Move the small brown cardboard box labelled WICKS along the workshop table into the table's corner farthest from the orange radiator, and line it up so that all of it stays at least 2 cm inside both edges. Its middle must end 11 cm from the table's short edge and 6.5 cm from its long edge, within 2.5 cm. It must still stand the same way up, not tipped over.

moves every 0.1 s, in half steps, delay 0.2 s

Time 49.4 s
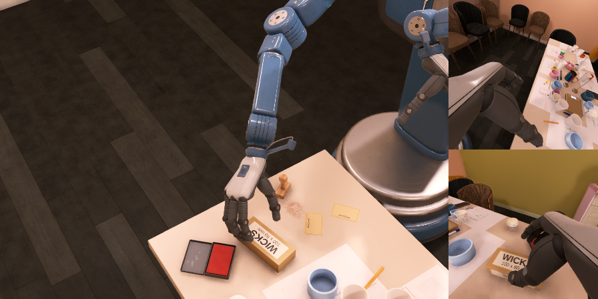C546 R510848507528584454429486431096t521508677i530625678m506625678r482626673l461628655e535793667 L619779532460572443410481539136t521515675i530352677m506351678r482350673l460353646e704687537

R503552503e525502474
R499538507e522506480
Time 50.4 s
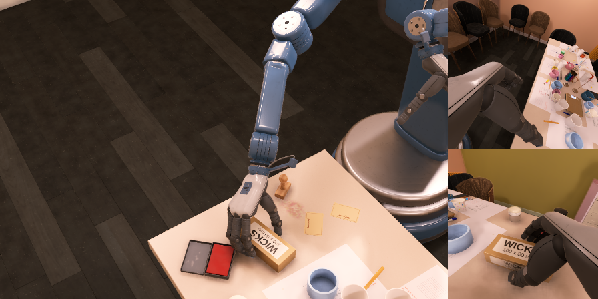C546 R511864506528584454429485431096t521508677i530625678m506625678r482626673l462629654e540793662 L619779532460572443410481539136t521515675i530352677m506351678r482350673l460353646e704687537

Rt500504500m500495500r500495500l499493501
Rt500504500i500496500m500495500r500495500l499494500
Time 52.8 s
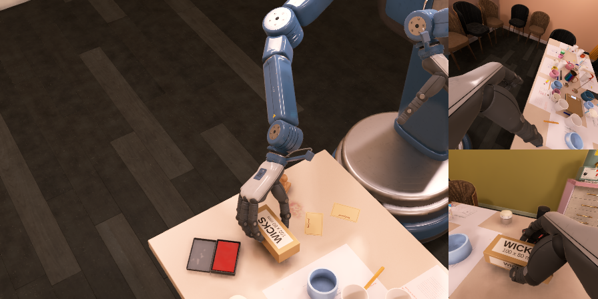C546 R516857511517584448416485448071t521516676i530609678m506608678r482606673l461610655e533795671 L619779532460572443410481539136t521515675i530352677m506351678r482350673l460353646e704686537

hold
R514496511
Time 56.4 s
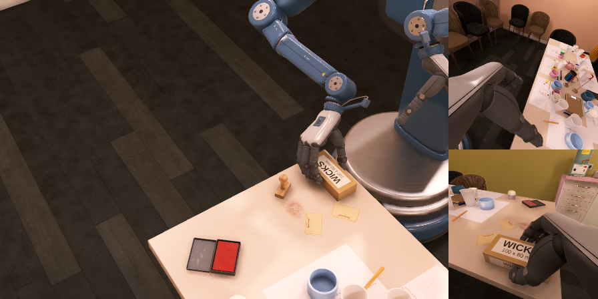C546 R565864570518584449416486447080t522512676i530615678m505613678r482611673l461616655e523816717 L619779532460572443410481539136t521515675i530352677m506351678r482350673l460353646e704687537

R496428516t500491500i500510500m500511500r500512500l500508497e477464500
R495416526t500495500e473460508
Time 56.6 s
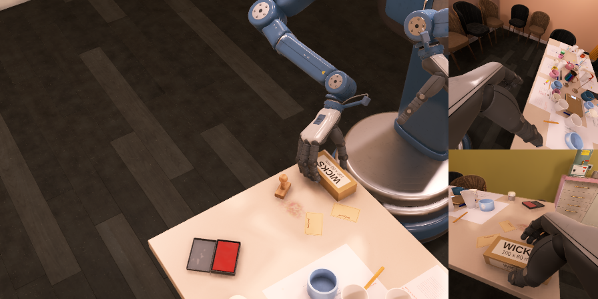C546 R565862570518584449416486447091t522507676i530621678m505620678r482619673l461624655e523815717 L619779532460572443410481539136t521515675i530352677m506351678r482350673l460353646e704687537

R495414537t500499500m500503500l500503499e472458518
R495420545t500502500i500501500l500500501e474462525
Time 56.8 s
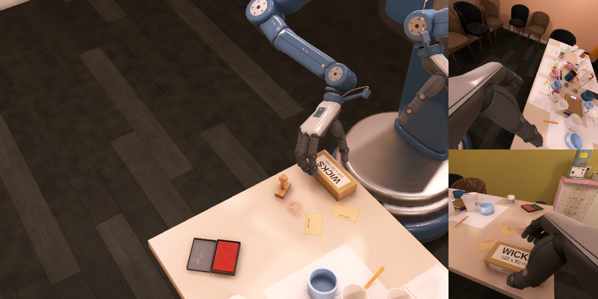C546 R564853572518584449416485447108t522500676i530630678m505630678r482630673l461631653e520811717 L619779532460572443410481539136t521515675i530352677m506351678r482350673l460353646e703687537

R497432544l500499501e478466526
R498452534l500501500e483474520
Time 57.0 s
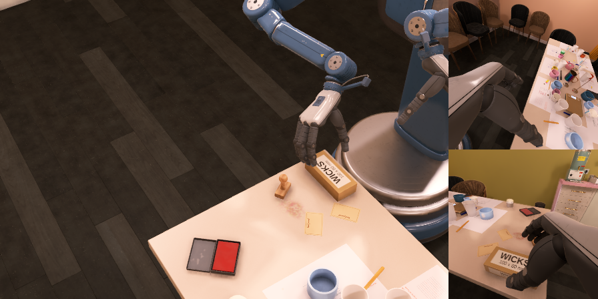C546 R564844575518584449416485447113t521498676i530632678m505633678r482634673l461634652e517807719 L619779532460572443410481539136t521515675i530352677m506351678r482350673l460353646e703687537

R499468521e489482512
R500486511e494492506
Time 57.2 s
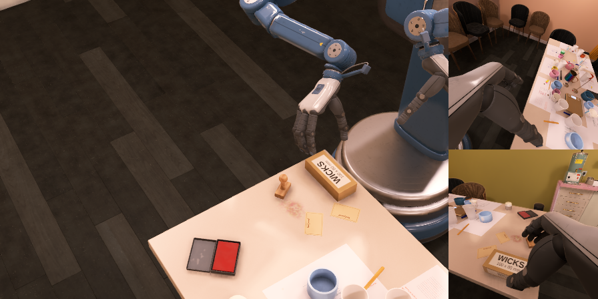C546 R563836580518584449416485447112t521499676i530633678m505633678r482634673l461633653e515804722 L619779532460572443410481539136t521515675i530352677m506351678r482350673l460353646e704687537

Re497496503
R500498503l499502499
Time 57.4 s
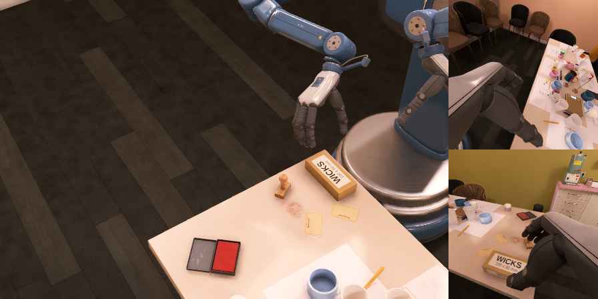C546 R563833583518584449416485447112t521500676i530633678m505633678r482634673l461634653e514802723 L619779532460572443410481539136t521515675i530352677m506351678r482350673l460353646e704687537

hold
hold
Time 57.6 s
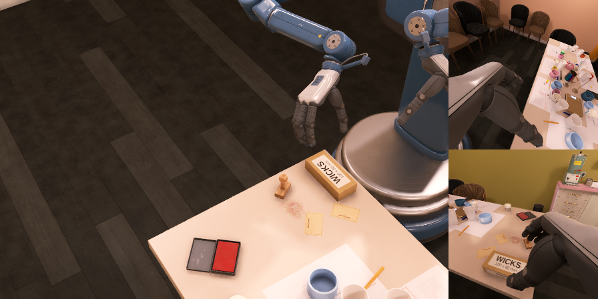C546 R563833583518584449417486447112t521500676i530633678m505633678r482634673l462633653e514801724 L619779532460572443410481539136t521515675i530352677m506351678r482350673l460353646e704687537

hold
hold
R500498500
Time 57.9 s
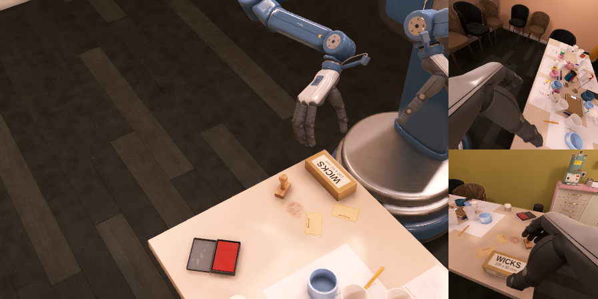C546 R563833583518584449417486447112t521500676i530633678m505633678r482634673l462632653e514801724 L619779532460572443410481539136t521515675i530352677m506351678r482350673l460353646e704687537

hold
hold
hold
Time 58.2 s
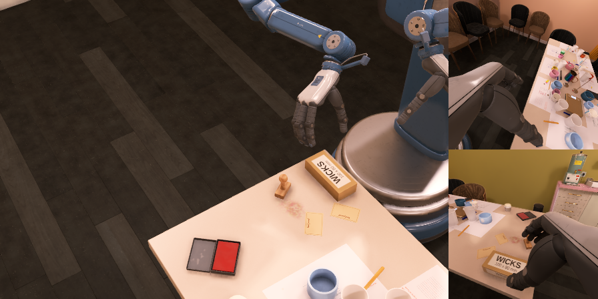C546 R563833583518584449417486447112t521500676i530633678m505633678r482634673l462632653e514801724 L619779532460572443410481539136t521515675i530352677m506351678r482350673l460353646e703687537

hold
hold
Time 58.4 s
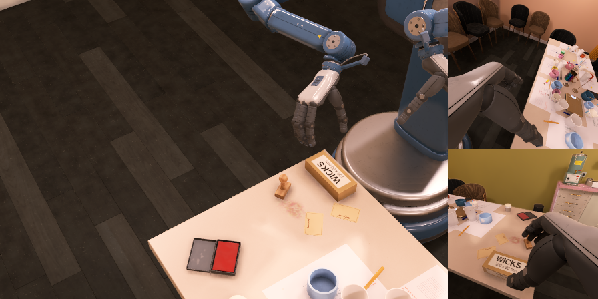C546 R563833583518584449417486447112t521500676i530633678m505633678r482634673l462632653e514801724 L619779532460572443410481539136t521515675i530352677m506351678r482350673l460353646e704687537

hold
hold
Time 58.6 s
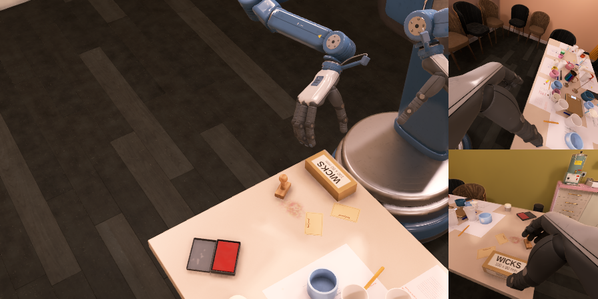C546 R563833583518584449417486447112t521500676i530633678m505633678r482634673l462632653e514801724 L619779532460572443410481539136t521515675i530352677m506351678r482350673l460353646e704687537

hold
hold
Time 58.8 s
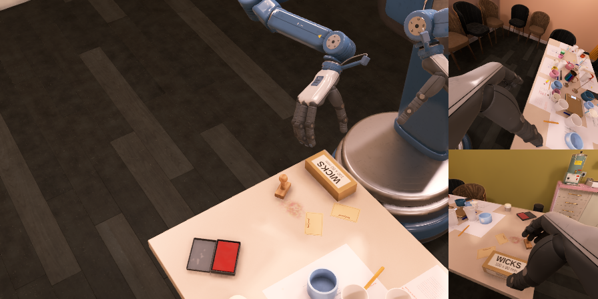C546 R563833583518584449417486447112t521500676i530633678m505633678r482634673l462632653e514801724 L619779532460572443410481539136t521515675i530352677m506351678r482350673l460353646e704687537

hold
hold
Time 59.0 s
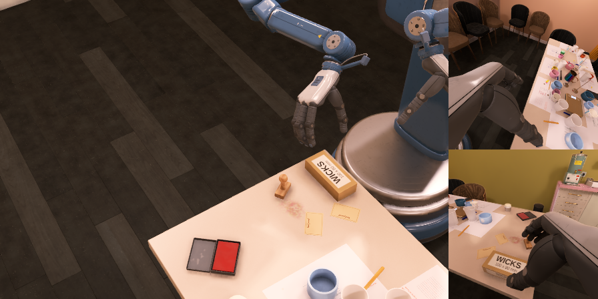C546 R563833583518584449417486447112t521500676i530633678m505633678r482634673l462632653e514801724 L619779532460572443410481539136t521515675i530352677m506351678r482350673l460353646e704687537

done
